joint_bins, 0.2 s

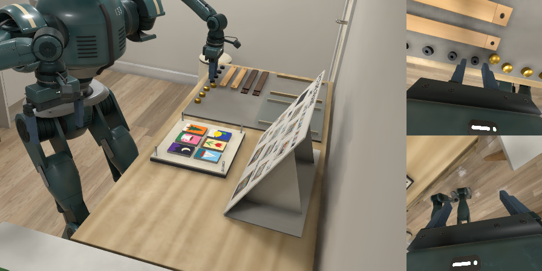R joints 87 76 -69 130 -80 104 -126, 327 -303 975, 0 -1 -100, 0 -100 1, 110. L joints 66 129 -92 128 89 -65 22, 155 510 843, 0 1 -100, 40 -92 -1, 36. Torso joints 330. Base. Camera 1136 -782 1504, -53 68 -51, 76 64 7

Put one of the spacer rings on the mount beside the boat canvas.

128 128 128 128 128 128 128 255 126 122 120 126 121 136 134 83 128 128 128 128
